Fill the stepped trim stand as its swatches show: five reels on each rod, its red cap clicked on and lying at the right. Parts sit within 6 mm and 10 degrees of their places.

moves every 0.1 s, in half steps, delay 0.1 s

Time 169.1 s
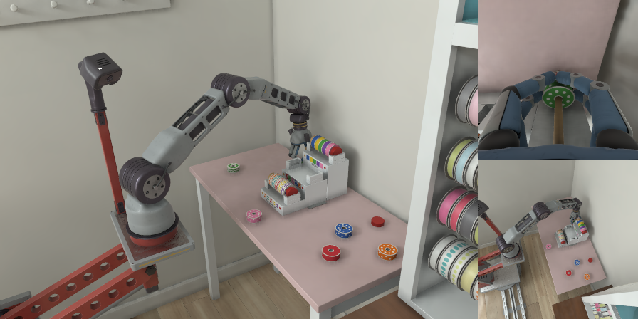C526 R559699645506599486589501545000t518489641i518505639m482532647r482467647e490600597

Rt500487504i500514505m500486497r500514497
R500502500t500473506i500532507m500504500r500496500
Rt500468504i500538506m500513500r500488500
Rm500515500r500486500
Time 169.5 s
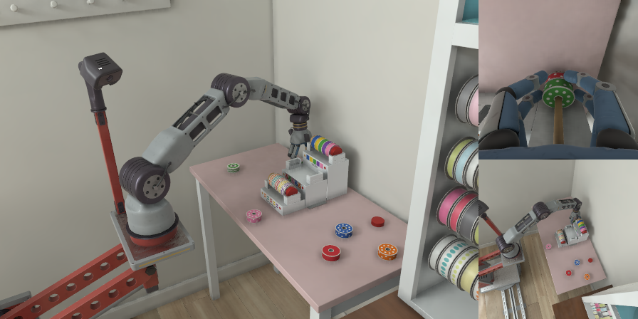C526 R559699645506599486589501545049t518465647i518530647m482536647r482463647e490600597

Ri500516500
Rm500505500r500495500
R500496500r500499500
R500480500m500499500r500501500
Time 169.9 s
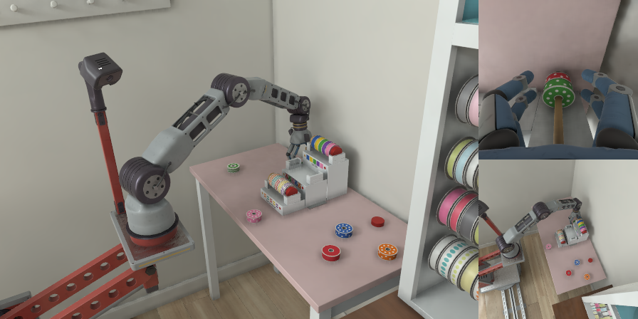C526 R559699645506599486589501545075t518454646i518545647m482547647r482453647e490600597

R498460500
R496428498
R494406496500502500500
R483398487
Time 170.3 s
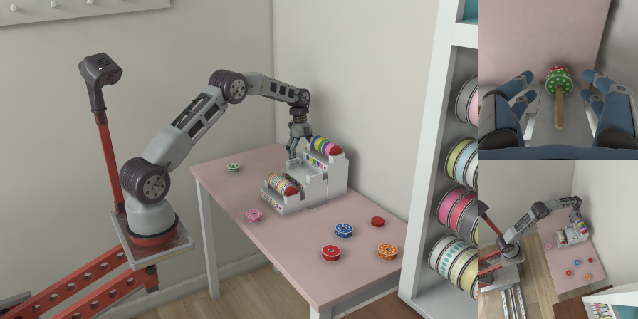C526 R559685645506599486589501545076t518454646i518546647m482546647r482454647e487594594

R469410478500504500500
R446428461500504500500
R431452448500504500500
R424474434500506500500
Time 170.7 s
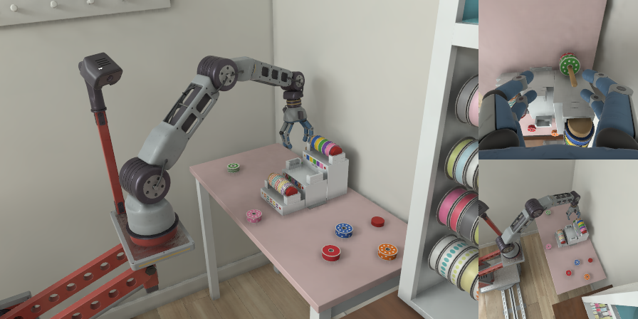C526 R549670637506599486591500542076t518454646i518546647m482546647r482454647e478578586

R424490426498506502500
R427500418498506502500
R431508416
R435516413500506500500
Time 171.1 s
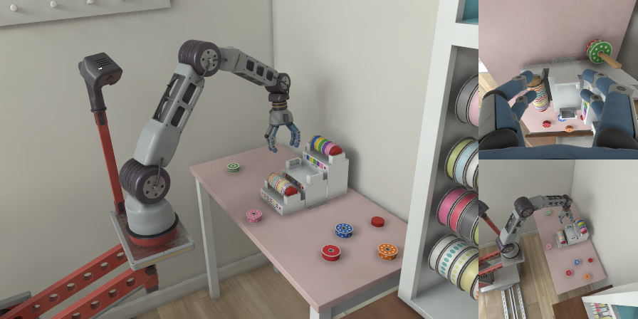C526 R534670621506599485592501539076t518454646i518546647m482546647r482454647e466564575

R437520413500506500500
R439522411500506502500
R441524411498506502500
R445530411498506500500
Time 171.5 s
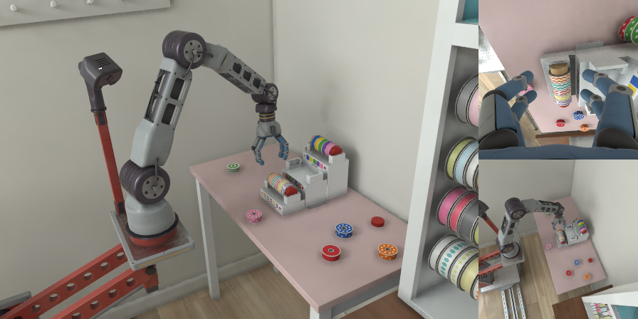C526 R522673604505599486594500535076t518454646i518546647m482546647r482454647e459557567

R447534411500504500500
R449538411500504500500
R451542413500506502500
R456552418
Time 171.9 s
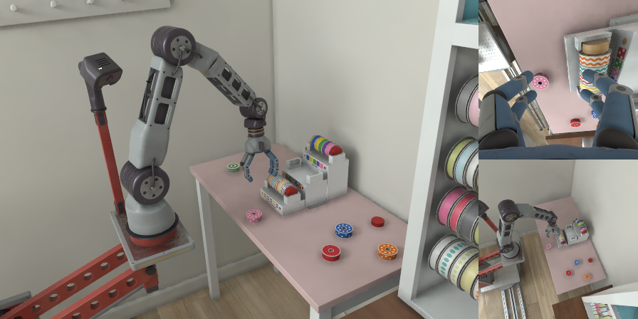C526 R510682583504599485595500532076t518454646i518546647m482546647r482454647e452552556

R460562424498504500500
R469574444498504500500
R480578463
R491564480500502500500
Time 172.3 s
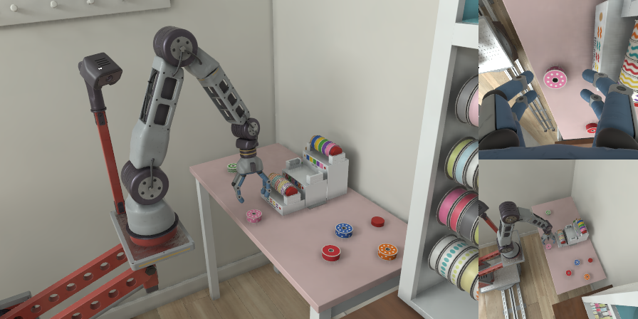C526 R503695572504599485596501529076t518454646i518546647m482546647r482454647e454552555

R496540492
R500518498
R500506500
hold
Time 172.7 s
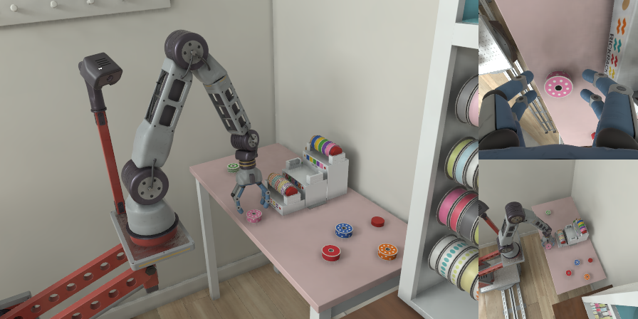C526 R503702570504599485596501529076t518454646i518546647m482546647r482454647e462556558

hold
R500518500t500503500i500496500m500497500r500503500
R500532500t500507500i500493500m500493500r500507500
R500534500t500510500i500490500m500490500r500510500
R500522500t500511500i500489500m500489500r500511500
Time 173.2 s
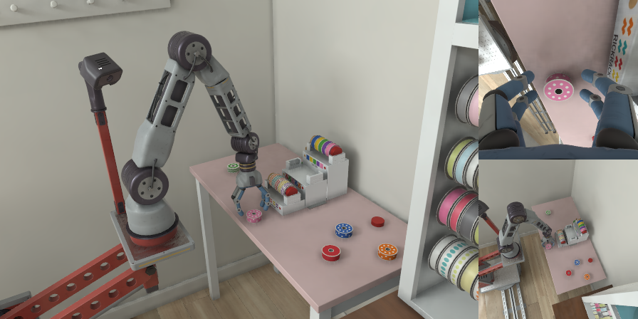C526 R503706570504599485596501529067t518458646i518542647m482543647r482458647e466559560

Rt500511500i500488500m500488500r500512500
Rt500511500i500488500m500488500r500512500
Rt500512500i500488500m500500499r500500499
R500496500t500506500i500495500m500498499r500502499
